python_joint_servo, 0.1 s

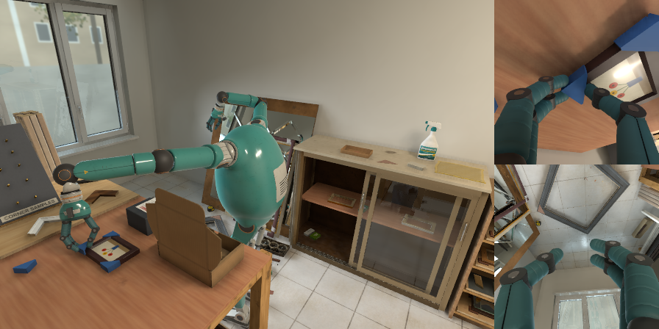R joints 91 96 -51 129 99 -93 -18, 383 -308 128, 36 -7 -93, 24 97 2, 35, tips 0 -27 146, 12 26 147, -12 26 147. L joints 61 103 -72 36 96 -93 -15, 186 839 32, -29 17 -94, -78 -61 13, 18, tips 0 18 145, 12 -18 146, -12 -17 146. Torso joints 481. Base. Camera -608 1313 637, 38 -84 -38, -91 -42 2
right.servo_j([1.587, 1.672, -0.895, 2.254, 1.732, -1.625, -0.321])
right.gripper.move(0.035)
right.move_thumb(0.000, -0.027, 0.146)
right.move_index(0.012, 0.026, 0.147)
right.move_middle(-0.012, 0.026, 0.147)
left.servo_j([1.067, 1.796, -1.264, 0.621, 1.673, -1.616, -0.258])
left.gripper.move(0.018)
left.move_thumb(0.000, 0.018, 0.145)
left.move_index(0.012, -0.018, 0.146)
left.move_middle(-0.012, -0.017, 0.146)
torso.move(0.481)
base.move(0.000, 0.000, 0.000)

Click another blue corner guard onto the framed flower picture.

right.move_middle(-0.012, 0.026, 0.146)
left.servo_j([1.074, 1.798, -1.261, 0.621, 1.666, -1.622, -0.258])
left.gripper.move(0.004)
left.move_thumb(0.000, 0.012, 0.143)
left.move_index(0.012, -0.013, 0.144)
left.move_middle(-0.012, -0.011, 0.144)
